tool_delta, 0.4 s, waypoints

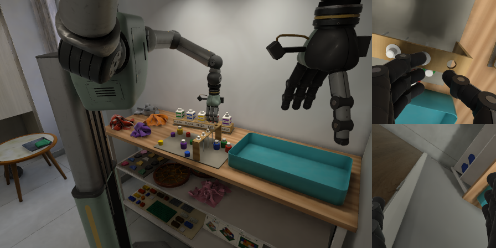R 226 160 370, 0 100 0, 0 0 100, 126, tips 0 -75 145, 23 74 147, 0 74 147, -23 74 147. L 137 495 1163, 0 100 0, 41 0 91, 22, tips 0 20 145, 23 -19 147, 0 -19 147, -23 -19 147. Base. Camera 670, -2 41 91, 100 5 0

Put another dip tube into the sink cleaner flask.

R500500499500500500500 L502481508500499500501t500500500i500500500m500501500r500500500 B500500500
